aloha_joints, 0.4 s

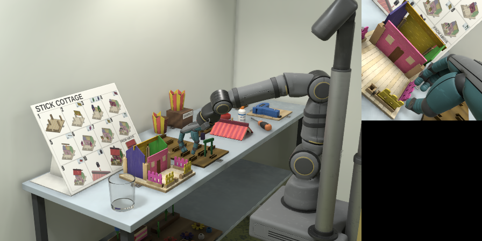R joints -10 -11 24 116 -23 43 48, 408 196 88, 3 2 -100, 100 1 3, 24, tips 13 21 105, 18 58 105, 3 58 105. Torso joints 331. Base. Camera -380 1413 653, 53 -79 -30, -83 -56 0
[-0.168, -0.189, 0.427, 2.028, -0.407, 0.744, 0.838, 0.30, 0.013, 0.021, 0.105, 0.018, 0.058, 0.105, 0.003, 0.058, 0.105, 0.331, 0.000, 0.000, 0.000]

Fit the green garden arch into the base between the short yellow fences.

[-0.069, -0.279, 0.228, 2.084, -0.334, 0.768, 0.677, 0.37, 0.013, 0.018, 0.104, 0.017, 0.061, 0.105, 0.003, 0.060, 0.106, 0.331, 0.000, 0.000, 0.000]
